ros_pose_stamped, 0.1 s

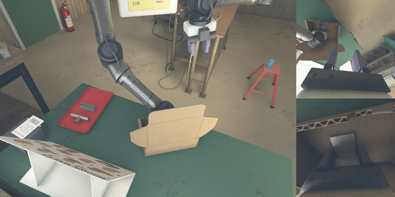R 591 -38 859, 0 0 -100, -2 100 0, 61. L 503 103 1250, 0 14 -99, -1 99 14, 40. Base. Camera 1081 -188 1605, -71 13 -70, 18 98 -1
right_pose: {position: {x: 0.5915, y: -0.0382, z: 0.8591}, orientation: {x: 0.011, y: -1.000, z: -0.001, w: 0.002}}
right_gripper: {position: 0.0606}
left_pose: {position: {x: 0.5026, y: 0.1030, z: 1.2495}, orientation: {x: 0.006, y: -0.998, z: -0.069, w: 0.000}}
left_gripper: {position: 0.0403}
base: {forward: 0.0000, left: 0.0000, turn_left: 0.000}

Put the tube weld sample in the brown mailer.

right_pose: {position: {x: 0.5914, y: -0.0383, z: 0.8706}, orientation: {x: 0.012, y: -1.000, z: -0.001, w: 0.002}}
left_pose: {position: {x: 0.5027, y: 0.1030, z: 1.2497}, orientation: {x: 0.006, y: -0.998, z: -0.069, w: 0.000}}
base: {forward: 0.0001, left: 0.0001, turn_left: 0.000}
